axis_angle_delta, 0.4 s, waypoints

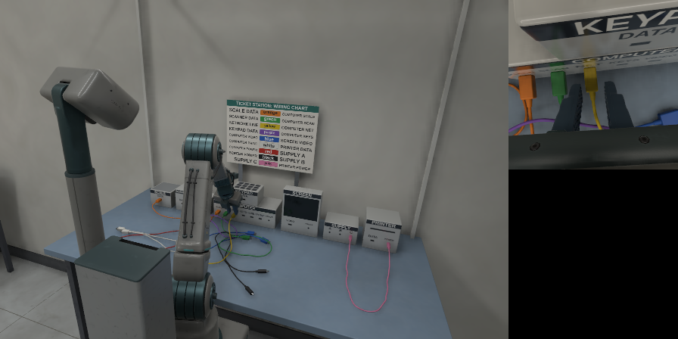R 629 123 71, 48 -2 -88, -3 -100 1, 24. Base. Camera -502 -355 701, 89 30 -33, 33 -94 3

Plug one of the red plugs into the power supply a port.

position: -4.0 -2.6 2.0; rotation: 0.00 -0.02 -1.00 26.8; gripper: 3.1
base: 0.0 0.0 0.0
